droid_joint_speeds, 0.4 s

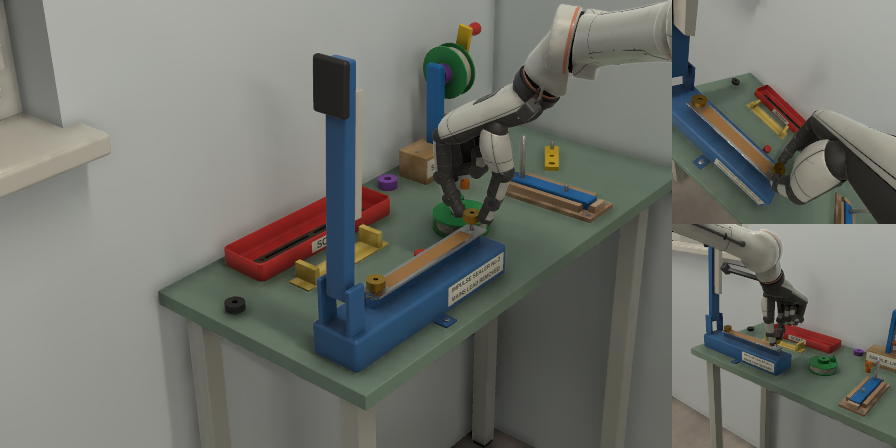R joints 49 0 110 20 54 -76, 481 -330 109, 0 0 -100, 99 -12 0, 9, tips 22 44 177, 22 85 178, 9 64 89, -14 61 79, -31 59 72. Torso joints 271. Camera 23 1018 831, 40 -79 -46, -90 -43 -4

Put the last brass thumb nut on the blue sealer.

[0.00, 0.01, 0.03, 0.04, -0.05, -0.02, 1.00, 0.000, 0.000, 0.000, 0.000, 0.000, 0.000, 0.000, 0.000, 0.000, 0.000, 0.000, 0.000, 0.000, 0.000, 0.000, 0.000]
